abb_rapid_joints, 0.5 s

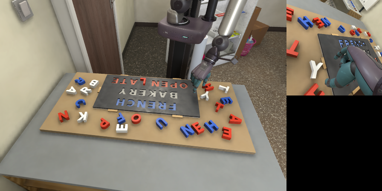R joints -96 58 -43 120 -8 10 97, 352 265 71, 0 1 -100, 94 -34 0, 45, tips 15 6 124, 15 88 125, 6 44 74, -10 40 66, -22 39 59. Torso joints 777. Base. Camera 1062 348 682, -60 -36 -71, -50 86 -2
MoveAbsJ [-96.1,58.0,-43.5,120.1,-7.9,9.6,97.5], vmax, fine, tool0;
g_MoveTo 44.8;
Set_thumb [14.8,5.8,124.3];
Set_index [15.0,87.6,125.4];
Set_middle [6.3,43.7,74.3];
Set_ring [-9.9,39.9,65.7];
Set_little [-21.6,39.4,59.4];
Set_torso [777.3];
Set_base [0.0,0.0,0.0];

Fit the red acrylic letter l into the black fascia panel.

MoveAbsJ [-97.5,59.9,-42.1,116.0,-8.4,10.3,96.2], vmax, fine, tool0;
Set_thumb [14.8,6.1,124.3];
Set_index [15.0,87.8,125.4];
Set_middle [6.3,43.9,73.9];
Set_ring [-9.9,40.0,65.4];
Set_little [-20.8,38.8,59.7];
